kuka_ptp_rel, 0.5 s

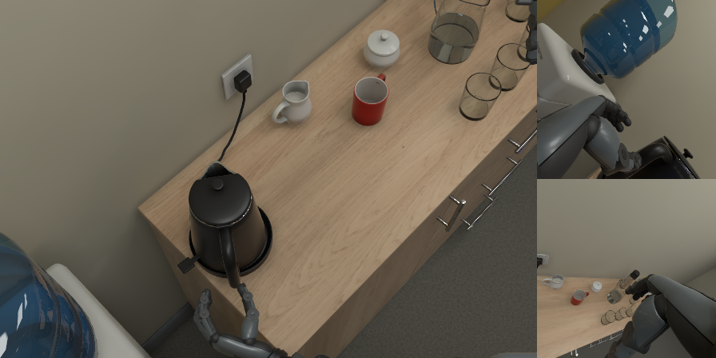R joints 115 44 -68 70 -96 91 -129, 584 21 563, 0 0 -100, 100 0 0, 96, tips 17 -13 122, 29 106 123, 6 107 125, -18 107 121. L joints -53 50 -8 132 108 74 25, 309 480 163, 98 21 5, 21 -98 -5, 47, tips 16 -15 124, 26 -78 125, 6 -79 125, -15 -78 121. Torso joints 767. Camera -29 362 1242, 47 3 -88, 1 -100 -3

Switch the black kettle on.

R: PTP_REL {A1 -0.16, A2 0.33, A3 0.03, A4 0.52, A5 0.01, A6 -0.07, A7 0.20}
L: PTP_REL {A1 6.76, A2 9.58, A3 5.96, A4 -13.16, A5 13.44, A6 -10.40, A7 -13.18}
L: GRIP(47.1)
SET_torso({t1 1.3})
